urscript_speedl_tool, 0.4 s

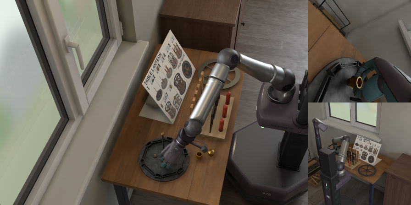R -26 1585 956, -35 91 23, -54 1 -84, 22, tips 13 27 124, 24 64 125, 6 64 125, -10 40 61, -21 40 55. Base. Camera 1631, -4 77 64, 100 5 0

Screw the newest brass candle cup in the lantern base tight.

speedl(in_tool([-0.001, 0.001, -0.001, 0.34, -0.01, 0.72]), a=5)
rq_move(236)
set_thumb([0.003, 0.002, -0.001])
set_index([0.000, 0.002, 0.000])
set_middle([0.000, 0.000, 0.000])
set_ring([0.000, 0.001, -0.004])
set_little([-0.002, 0.003, -0.006])
set_base([0.000, 0.000, 0.000])
